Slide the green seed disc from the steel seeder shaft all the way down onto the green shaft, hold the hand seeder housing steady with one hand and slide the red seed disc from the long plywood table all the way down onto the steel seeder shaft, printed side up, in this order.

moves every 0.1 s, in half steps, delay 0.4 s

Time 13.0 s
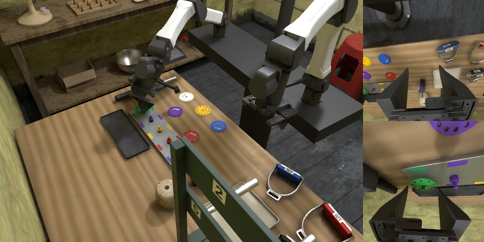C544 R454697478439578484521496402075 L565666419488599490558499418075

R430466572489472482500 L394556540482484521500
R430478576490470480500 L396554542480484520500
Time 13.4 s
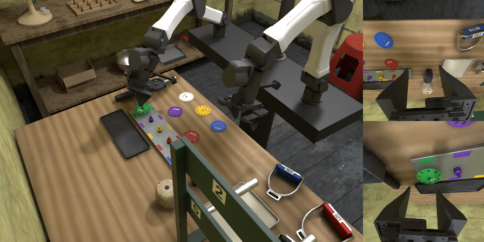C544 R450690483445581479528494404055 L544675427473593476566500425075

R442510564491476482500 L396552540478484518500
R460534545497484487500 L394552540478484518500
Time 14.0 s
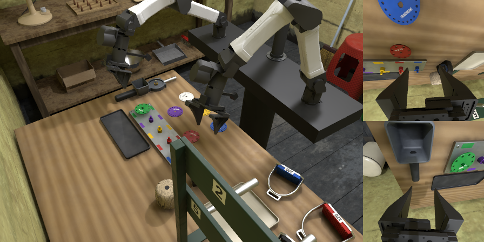C544 R430688503469586459550478416055 L512690439461578451578500438075

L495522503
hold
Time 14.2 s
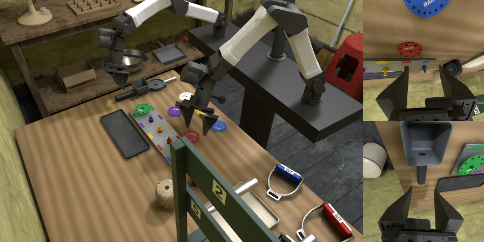C544 R430692504470586460550478416055 L505694441460574446580500441075

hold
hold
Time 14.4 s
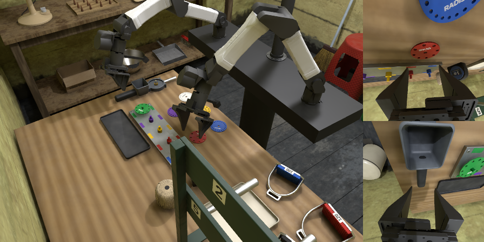C544 R430693504471587459550477416055 L503700442459572444581500441075

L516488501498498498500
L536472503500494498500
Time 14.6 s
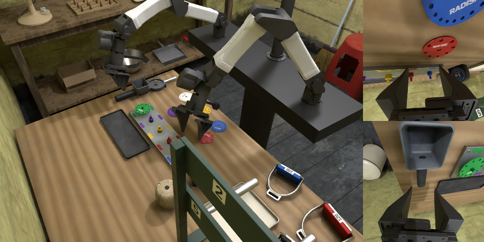C544 R430693504471587459550477416055 L502701442459572444581501441075

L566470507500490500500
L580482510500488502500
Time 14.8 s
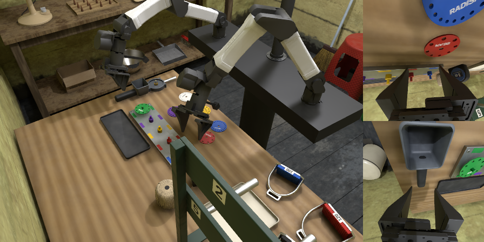C544 R430693504471587459550477416055 L502701442459572444581501441075

R502506498 L562510508
L530532504500496500500
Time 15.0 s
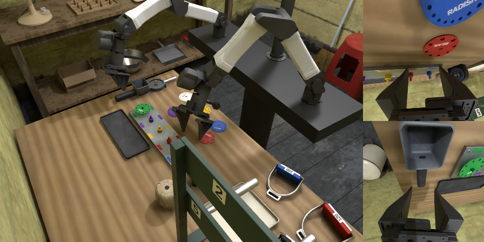C544 R430693504471587459550477416055 L505699442460572444581500442075

L506526501
L500512500
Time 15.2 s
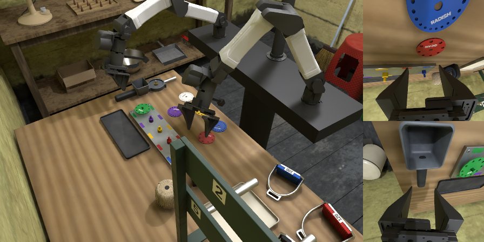C544 R430693504471587459550477416055 L513697443462572442584500445075

hold
hold
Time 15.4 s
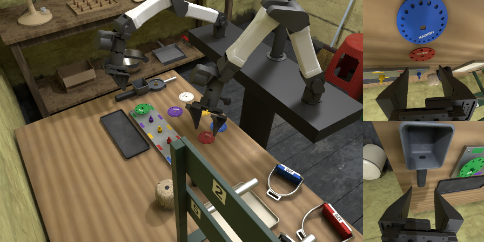C544 R430693504471587459550477416055 L516699444463572442584500446075

R501524494500496500497 L506510501501498506500
R500540492 L510518500502498511500
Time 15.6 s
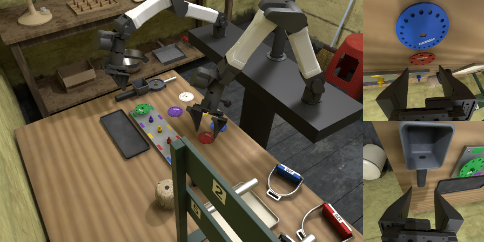C544 R430693504471587459550477416055 L516701444463572442584500447075

R499552494500496498497 L510526502504500511500
R503554495 L500528500502502509500
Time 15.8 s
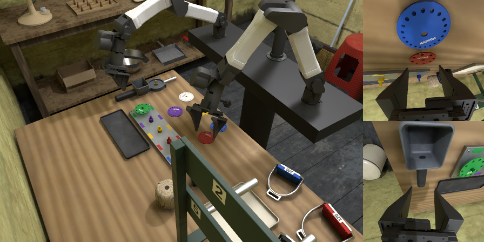C544 R430693504471587459550477416055 L516701444463572442584500447075

R505548495500498498497 L494520499501500506500
R500538498500498500500
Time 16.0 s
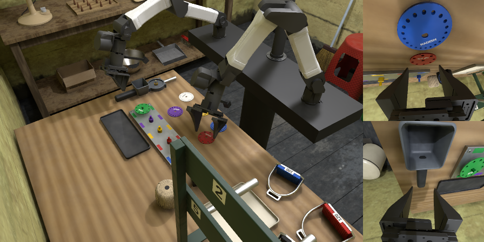C544 R430694503471586459551477417052 L516702443461571442585503447075

R502524498500498500497
hold
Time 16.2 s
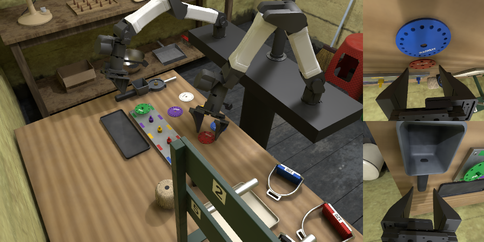C544 R430700503472587459551477417049 L517705444458571443584507447075

R504510501500498498497 L500512498
hold
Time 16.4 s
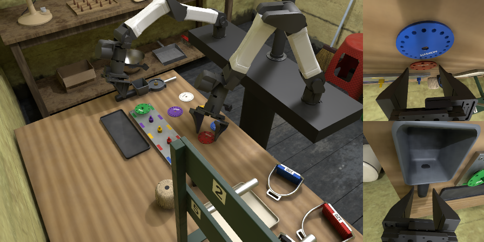C544 R429703503472587459551477417046 L517705444458570442584507447075

R507508497500498498497
hold
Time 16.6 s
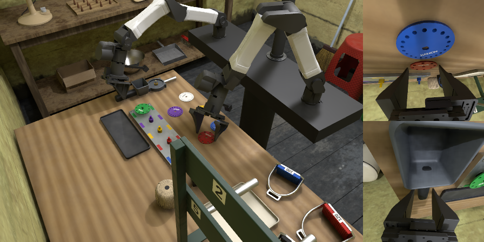C544 R429704502471586458552477417043 L517705444458570442584507447075

R504510501502500498497
hold
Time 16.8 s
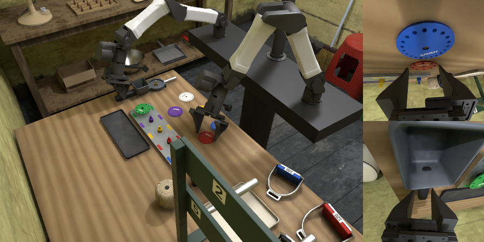C544 R429704503472586458552477418040 L517705444458570442584507447075

R502506500500500500497
hold
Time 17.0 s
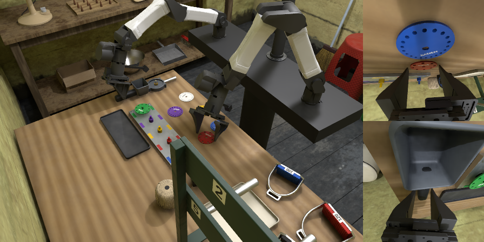C544 R429704503472586458552477418037 L517705444458570442584507447075

R502506498500500500497 L500512498502500500482
hold
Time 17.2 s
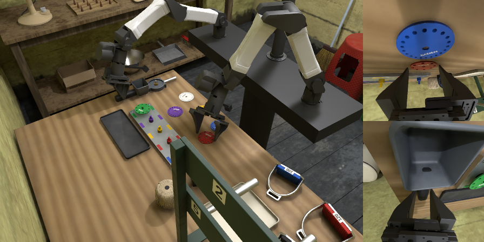C544 R430704503472587459552478417034 L517705444458570442584507447075

hold
R502504498500500500496
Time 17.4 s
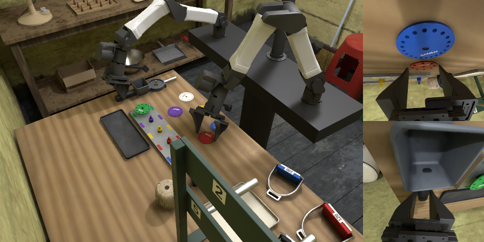C544 R430704503472587459552477418031 L517705444458570442584507447075

R502504498500500500508
hold
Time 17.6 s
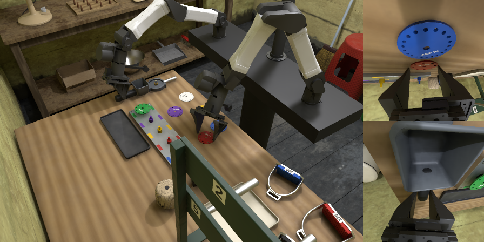C544 R429704503472587459552478417031 L516705444457570443584508446064

R502508500500500498500 L504514499500498498490
hold
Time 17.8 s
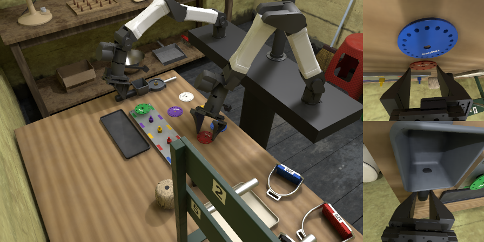C544 R430704503472587459552478417031 L516705444457570443584508447064

hold
hold
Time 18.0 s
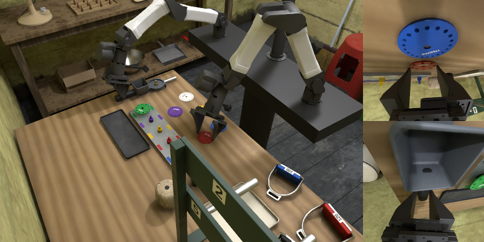C544 R430704503472587459552478418030 L516705444457570443584508447064

hold
L504500501
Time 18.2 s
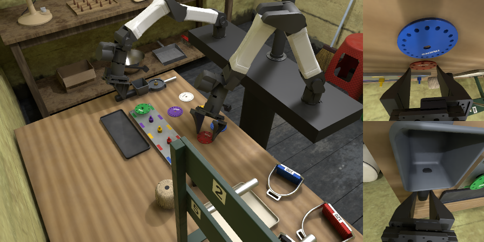C544 R429704503472587459552478417030 L516705444457569442584508447064

L504482501
L504458499
L494432501502502502500
L479414512501508504500
L465416534499518504500
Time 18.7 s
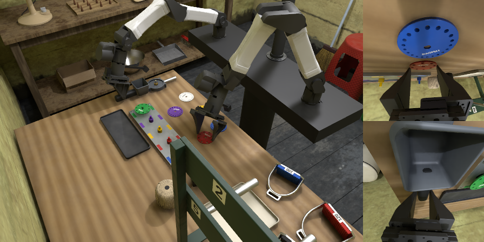C544 R430704503472587459552478417030 L516704444457569442584508447064

L457442552500526502500
L453472570500536500500
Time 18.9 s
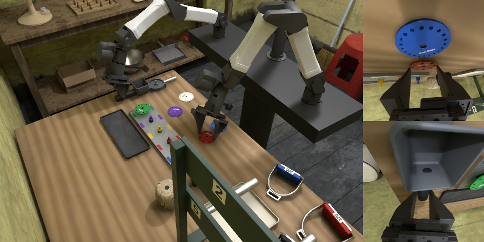C544 R430704503472587459552478417030 L518701444459571443585505447064

L451490580498542498500
L446496583498544498500
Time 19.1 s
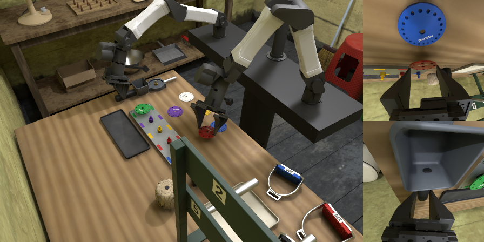C544 R430704503472587459552478417030 L516695445457571444583507445064

L444500585498544500500
L444500583498542500500
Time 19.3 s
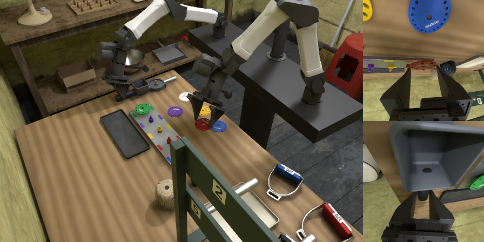C544 R430704503472587459552478417030 L512689451451570448577507437064

L446500583498542498500
L446500583498544498500
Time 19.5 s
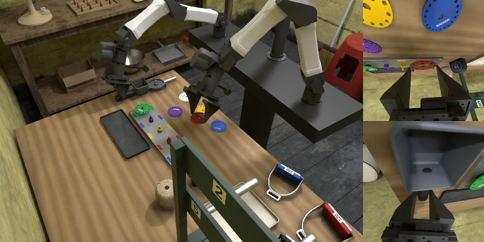C544 R430704503472587459552478417030 L509688456447571453570506429064

L446502583498544500500
L448504583498544500500
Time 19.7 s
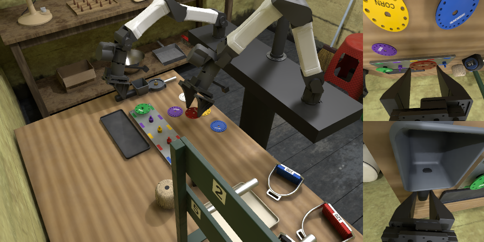C544 R430704503472587459552478417030 L503688464441571461560506420064

L448506583498542498500
L448504583498542498500
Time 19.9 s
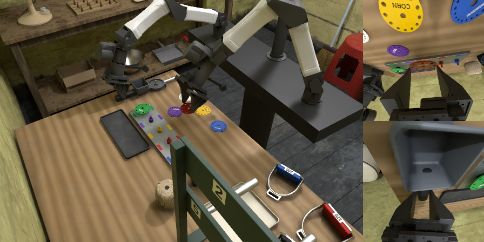C544 R430704503472587459552478417030 L497688473436571471546505411064

L448504583498544500500
L450504584496544499500
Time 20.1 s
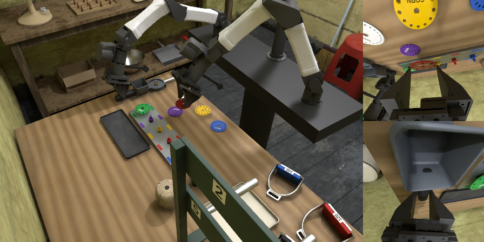C544 R430704503472587459552478417030 L494688479433571477536504407064

L450504584496544499500
L452504584496542499500
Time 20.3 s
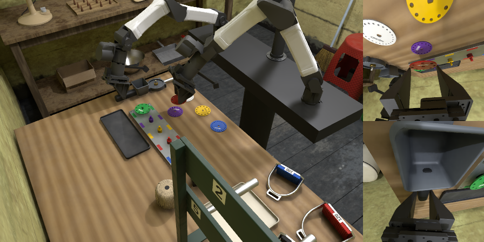C544 R430704503472587459552478417030 L489688487431571486523503403064

L455504581498542498500
L458506577498540498500
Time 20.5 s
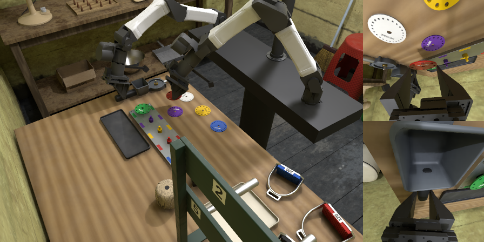C544 R430704503472587459552478417030 L483689496429571498505503400064

L461508570498536500500
L467512563496528499500
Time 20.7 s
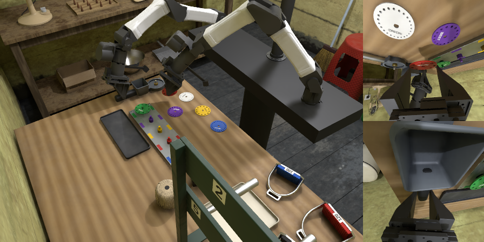C544 R430704503472587459552478417030 L479689502430571505495502400064

L474518550498518500500
L481522535498510498500
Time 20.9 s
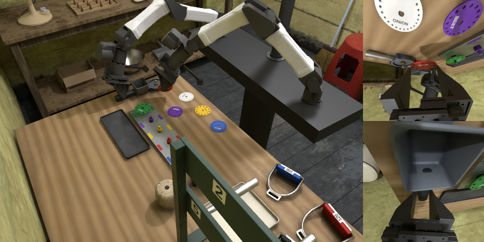C544 R430704503472587459552478417030 L475689510431571514482501402064

L490518518
L496512509
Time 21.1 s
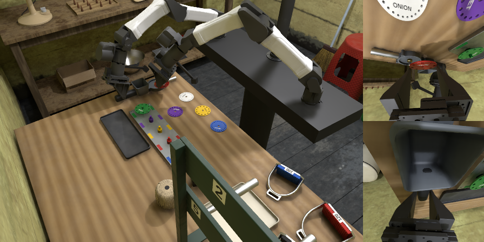C544 R430704503472587459552478417030 L471689516433571522470501405064

hold
hold
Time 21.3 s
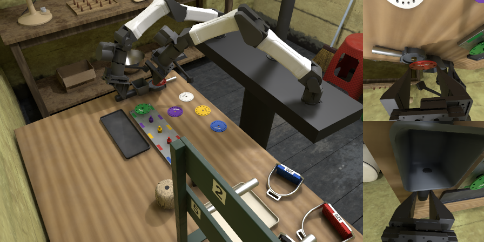C544 R430704503472587459552478417030 L468690522434571526463500407064

L497504514502500500500
L493508523502498502500
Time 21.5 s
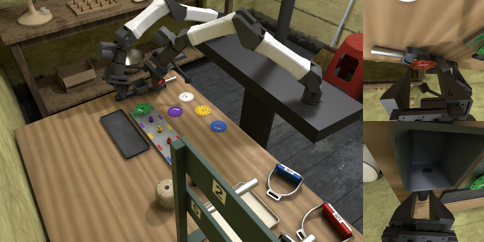C544 R429704503472587459552478417030 L467692523435571526462500407064

L492508527504496503500
L491508525504494503500
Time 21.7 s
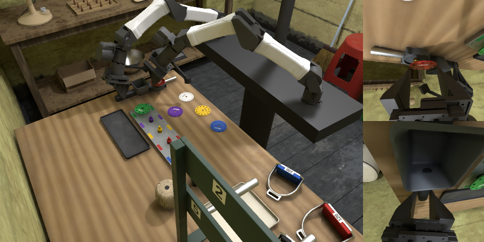C544 R430704503472587459552478417030 L467692523435571526462500407064

L489504522504494503500
L490502520503496505500
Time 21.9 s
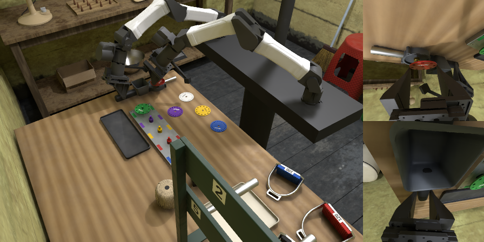C544 R430704503472587459552478417030 L466692525435571526463500407064

L493502513
L496502507502498502500
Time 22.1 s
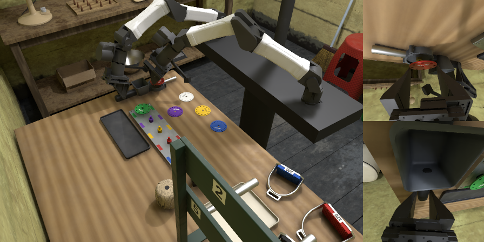C544 R430704503472587459552478417030 L466693527434570526464501407064

hold
hold
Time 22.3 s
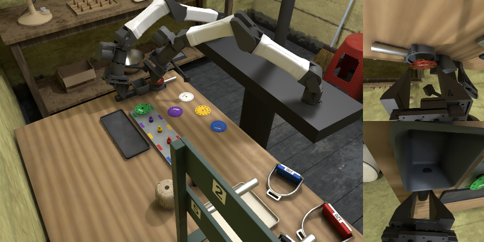C544 R429704503472587459552478417030 L465693529433570526466501406064

L499516504
L499522504
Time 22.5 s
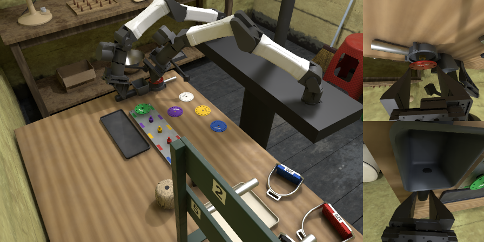C544 R430704503472587459552478417030 L464693530432569526466501406064

L497522504
L497516505
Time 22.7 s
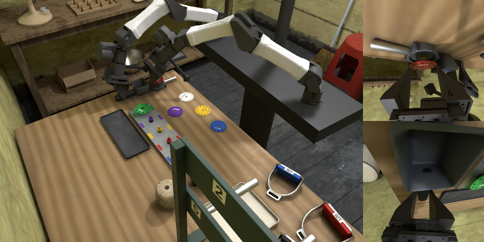C544 R430704503472587459552478417030 L464692530432568526466502406064

L499516506
L497514504
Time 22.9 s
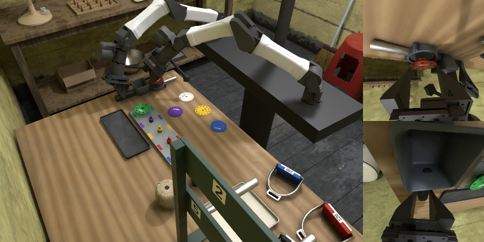C544 R430704503472587459552478417030 L464693530432568526466502406064

L500510500
L504506499
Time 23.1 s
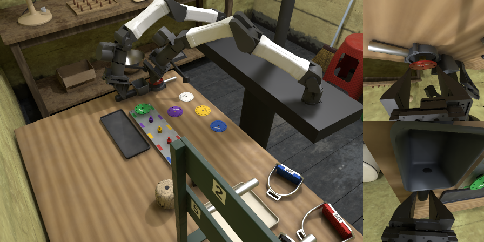C544 R429704503472587459552478417031 L464694530431568526466502406064

L511508498
L511508494
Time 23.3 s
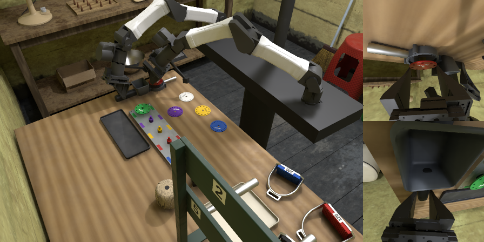C544 R429704503472587459552478417030 L464695530432568526466502406064

L511510496
L511516498
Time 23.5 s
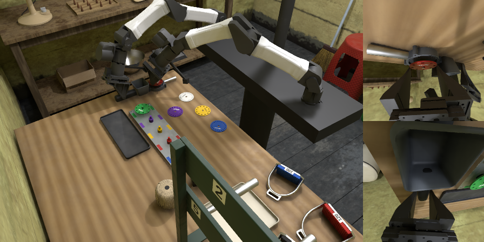C544 R429704503472587459552478417030 L463696530431568525467502406064

L510516500
L507518497
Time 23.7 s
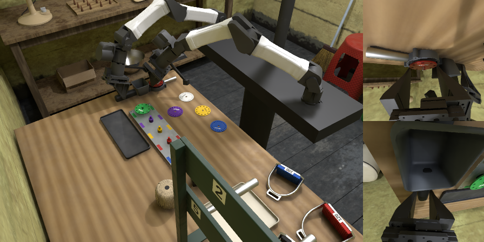C544 R429704503472587459552478417030 L463697529431567526467502406064

hold
hold
